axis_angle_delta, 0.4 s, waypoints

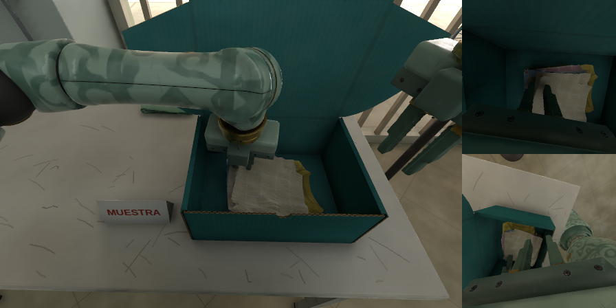R 393 -220 202, -3 8 -100, -91 -41 0, 28. L 482 -22 70, 20 -4 -98, -19 -98 0, 18. Base. Head 0 50. Camera 214 0 415, 64 0 -77, 0 -100 0

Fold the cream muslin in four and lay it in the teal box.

right rotation: 0.17 -0.25 -0.95 0.4
left position: 0.2 0.7 0.0; rotation: 1.00 -0.06 0.06 0.5; gripper: 0.0
base: 0.0 0.0 0.0
head: 0.1 -0.2
